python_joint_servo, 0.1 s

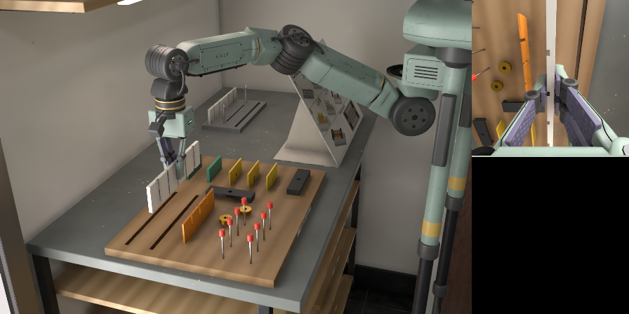R joints -31 121 -113 52 -52 93 -25, 586 534 147, 0 1 -100, 98 21 0, 8. Torso joints 618. Base. Camera -135 1394 690, 49 -76 -42, -85 -53 -3
arm.servo_j([-0.537, 2.118, -1.979, 0.911, -0.903, 1.616, -0.437])
arm.gripper.move(0.008)
torso.move(0.618)
base.move(0.000, 0.000, 0.000)

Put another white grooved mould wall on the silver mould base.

arm.servo_j([-0.545, 2.130, -1.973, 0.891, -0.899, 1.646, -0.442])
arm.gripper.move(0.000)
